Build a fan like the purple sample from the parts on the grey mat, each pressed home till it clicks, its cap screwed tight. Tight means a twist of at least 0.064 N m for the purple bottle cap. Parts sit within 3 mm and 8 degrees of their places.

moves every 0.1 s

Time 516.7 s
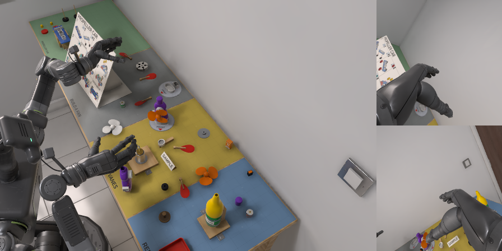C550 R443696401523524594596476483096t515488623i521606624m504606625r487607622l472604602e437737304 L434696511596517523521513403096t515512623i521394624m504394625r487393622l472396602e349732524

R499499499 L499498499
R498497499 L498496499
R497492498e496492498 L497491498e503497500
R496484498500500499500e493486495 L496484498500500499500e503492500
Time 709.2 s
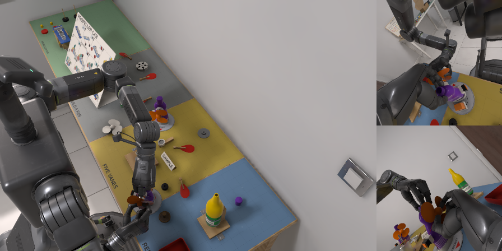C550 R458765384521496598589460479009t518530605i519564606m506545563r490543556l478542550e458741287 L459757394500600502513498599023t515483625i522445623m506444621r490457556l478458551e430706485

hold
Lt502466492
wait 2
R502496516 L497508491
R502496517 L496508488
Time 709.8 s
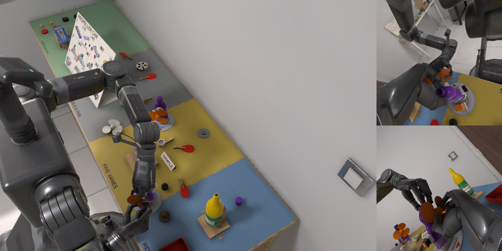C550 R458765385521496598589460479009t518530605i519564606m506545563r490543556l478542550e458741287 L459757393501600503513497599026t515486625i522447622m506445621r490457556l478458551e430706485

R502496517
Li500499500
R502496516
Lm500499500
Lt503459492
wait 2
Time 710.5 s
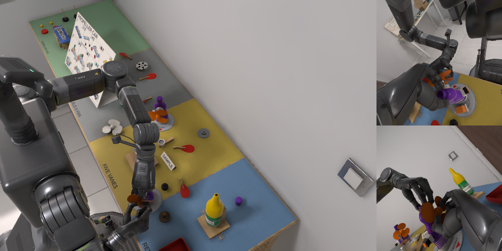C550 R458765385521496598589460479009t518530605i519564606m506545563r490543556l478542550e458741288 L459757392501600503513496599032t514492625i522446622m506444621r490457556l478458551e431706484

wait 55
R501496511 L497508497
R501497508t500507498i501486497 L498508501t503458492
R501497505 L499508504t503459492
R500498501 L499508505
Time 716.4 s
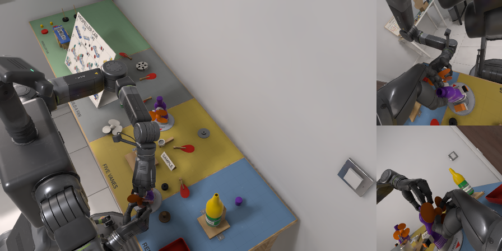C550 R458765385521496598589460479009t518530606i519563606m506545563r490543556l478542550e458741287 L459757394501600503513497599026t514486625i522446622m506444621r490457556l478458551e430706485

R500499499 L499508505t503467493m500500501
R499499497 L499508506
R499499497 L498508505
L498508503
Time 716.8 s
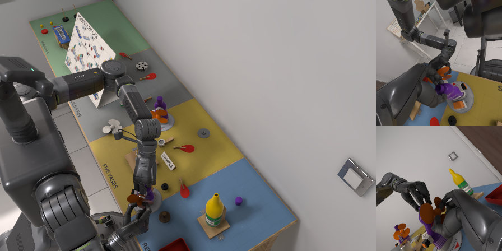C550 R458765384521496598589459479009t518529608i519561609m506545563r490543556l478542550e458740287 L459757396500600500513500599022t515476625i523439624m506439624r490457556l478458551e428707487

Rt500508494i501488493 Lm500505498
hold
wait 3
Rt500504498i501494497 L499504500
R500499500t499500500i500499500 L499500500t502482496i499506499m500504499
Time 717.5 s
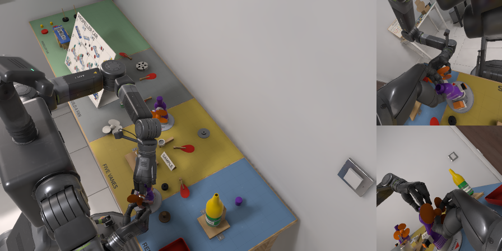C550 R457765384521496598589459479009t517529608i518561609m506545563r490543556l478542550e458740287 L459757396500600500513500599022t515475625i523438625m506438624r490457556l478458551e428707487

Rt500499500i500501500 L499499500t500494499i500502500m500502500
R500499499t500498500i500502500 L499500501t500501500i500500499m500500499
Rt500497500i500503500 L499500502t500502500i500499500m500499500
R499499499t500497500i500503500 L499499502t500502500i500498500m500498500
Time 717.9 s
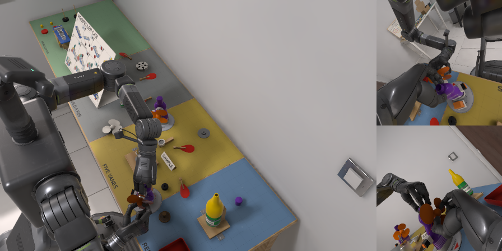C550 R458765383521496598589459479012t517527608i518563609m506545563r490543556l478542550e458740286 L459757396500600500514500599025t515477625i523436625m506437624r490457556l478458551e428707487

R498499495t500493499i499509499m500499504r500499504l500499503e503496499 Lt500502500i500498500m500497500
R497499489t500496499m500499506 L499495502t500505500i500493500m500493500r500501501l500501501
R497499481i499505499m500500506r500498507l501498506 L499476502t500503500i500493500m500493501r500503503l500500503e502484502
R496500476t500501499m500500506l500499503 L499459502t500501499m500494501r500502506l500501504e502475504
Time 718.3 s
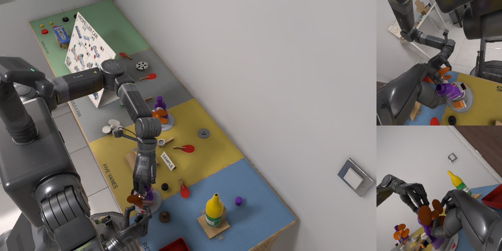C550 R457765379521496598589459480021t517521607i517572608m506544568r490541561l478540554e459737285 L459754397499600500514500599035t515481625i523430625m506431624r490459557l478459552e428706488

R496500476m500500506r500501503l501498503 L499463502t500499500i500497500m500497501r500501504
R496500482r500500502l501499503 Lr500500503l501502505
R498500491r500500502 L499497501r500500502l501502503
Rr500499502 L500500501r500500502l501501503
